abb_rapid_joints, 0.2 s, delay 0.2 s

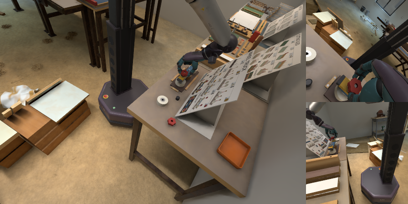R joints 20 91 51 71 -63 88 -162, 486 23 922, 0 0 -100, -91 -42 0, 32, tips 16 22 125, 24 69 126, 6 70 125, -10 43 56, -22 42 51. Torso joints 929. Base. Camera 794 -558 1412, -39 49 -78, 62 76 17
MoveAbsJ [20.1,90.6,51.0,71.5,-63.3,87.8,-162.1], vmax, fine, tool0;
g_MoveTo 32.5;
Set_thumb [16.4,22.1,124.5];
Set_index [24.0,69.1,125.6];
Set_middle [5.7,69.9,124.9];
Set_ring [-10.3,43.2,56.0];
Set_little [-21.9,41.6,51.0];
Set_torso [929.0];
Set_base [0.0,0.0,0.0];

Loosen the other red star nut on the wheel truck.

MoveAbsJ [30.0,92.9,54.7,69.2,-48.4,80.3,-135.4], vmax, fine, tool0;
g_MoveTo 53.0;
Set_thumb [15.6,12.0,124.5];
Set_index [24.1,80.4,125.6];
Set_middle [5.7,79.5,125.8];
Set_ring [-10.3,41.2,62.0];
Set_little [-20.9,39.6,56.0];
Set_base [-0.1,0.1,0.0];
